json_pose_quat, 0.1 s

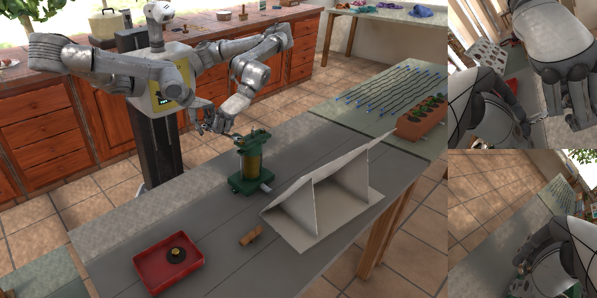R 502 -102 203, 17 2 -98, -14 99 -1, 19, tips 16 33 134, 26 68 136, 6 68 136, -11 43 71. L 574 -85 215, -16 -19 -97, -21 96 -16, 0, tips 18 -39 123, 19 -62 124, 7 -48 71, -11 -46 63. Base. Camera 1269 -652 765, -63 53 -57, 65 76 -3
{"right": {"position": [0.502, -0.102, 0.203], "rotation": [0.087, -0.070, 0.994, 0.003], "gripper": 0.019, "thumb": [0.016, 0.033, 0.134], "index": [0.026, 0.068, 0.136], "middle": [0.006, 0.068, 0.136], "ring": [-0.011, 0.043, 0.071]}, "left": {"position": [0.574, -0.085, 0.215], "rotation": [0.089, 0.099, -0.987, 0.089], "gripper": 0.000, "thumb": [0.018, -0.039, 0.123], "index": [0.019, -0.062, 0.124], "middle": [0.007, -0.048, 0.071], "ring": [-0.011, -0.046, 0.063]}, "base": [0.000, 0.000, 0.000]}

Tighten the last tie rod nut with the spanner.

{"right": {"position": [0.499, -0.105, 0.203], "rotation": [0.086, -0.074, 0.993, 0.004], "gripper": 0.018, "thumb": [0.015, 0.033, 0.134], "index": [0.026, 0.067, 0.136], "ring": [-0.011, 0.044, 0.072]}, "left": {"position": [0.570, -0.087, 0.215], "rotation": [0.089, 0.103, -0.987, 0.089], "thumb": [0.018, -0.042, 0.121], "index": [0.019, -0.059, 0.123], "middle": [0.007, -0.048, 0.072], "ring": [-0.011, -0.045, 0.064]}}
